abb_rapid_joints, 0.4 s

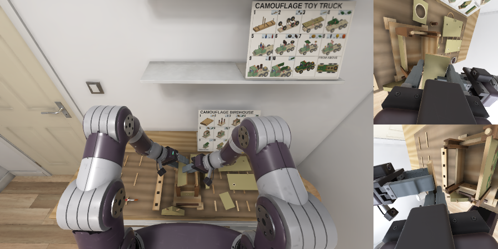R joints -6 14 43 105 87 48 -78, 384 12 224, 8 75 -65, 11 -66 -74, 7. L joints -1 24 25 111 79 42 -72, 421 35 223, 11 -66 -74, -8 -75 66, 58. Torso joints 786. Base. Camera 25 1 867, 73 1 -69, 2 -100 0
T_ROB_R: MoveAbsJ [-6.2,14.5,43.2,105.0,87.2,47.7,-77.5], vmax, fine, tool0;
T_ROB_R: g_MoveTo 7.0;
T_ROB_L: MoveAbsJ [-1.1,24.4,24.7,110.9,78.6,42.2,-72.4], vmax, fine, tool0;
T_ROB_L: g_MoveTo 57.8;
Set_torso [786.4];
Set_base [0.0,0.0,0.0];

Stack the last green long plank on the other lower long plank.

T_ROB_R: MoveAbsJ [-6.2,14.4,43.2,105.1,87.2,47.7,-77.5], vmax, fine, tool0;
T_ROB_R: g_MoveTo 0.0;
T_ROB_L: MoveAbsJ [-0.6,23.9,24.4,111.3,77.6,42.5,-71.7], vmax, fine, tool0;
T_ROB_L: g_MoveTo 72.8;
Set_base [-0.1,0.0,0.0];
